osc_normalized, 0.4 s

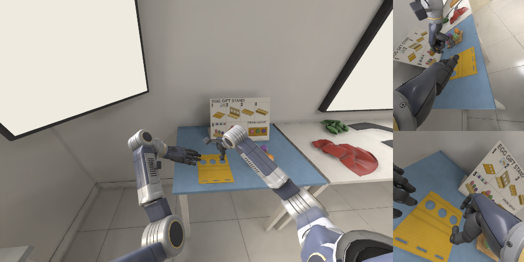R 586 -208 925, 0 0 -100, 100 -8 0, 30, tips 16 15 108, 16 78 108, 6 43 75, -10 40 66, -22 39 60. L 521 0 929, 1 -8 -100, -26 96 -8, 28, tips 56 -104 75, 26 -140 101, 4 -153 102, -17 -145 97, -40 -120 88. Camera 121 -15 1437, 79 -12 -60, -15 -99 0

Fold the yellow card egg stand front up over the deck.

[0.322, 0.260, -0.147, -0.004, 0.006, -0.033, 0.37, 0.000, 0.000, 0.000, 0.000, 0.000, 0.000, 0.000, 0.000, 0.000, 0.000, 0.000, 0.000, 0.000, 0.000, 0.000, 0.063, 0.080, -0.304, -0.010, -0.015, -0.407, 0.41, 0.000, 0.000, 0.000, 0.000, 0.000, 0.000, 0.000, 0.000, 0.000, 0.000, 0.000, 0.000, 0.000, 0.000, 0.000]
